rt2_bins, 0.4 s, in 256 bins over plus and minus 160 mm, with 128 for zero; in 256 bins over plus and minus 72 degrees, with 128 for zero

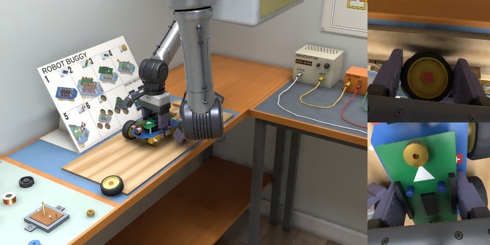R 339 -14 927, 0 0 -100, 99 -14 0, 63. L 241 -50 889, 54 -8 -84, 15 99 0, 64. Base. Camera -602 1200 1672, 51 -74 -44, -83 -56 -1

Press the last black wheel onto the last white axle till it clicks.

0 128 128 128 128 128 128 126 129 128 127 128 128 128 115 128 128 128
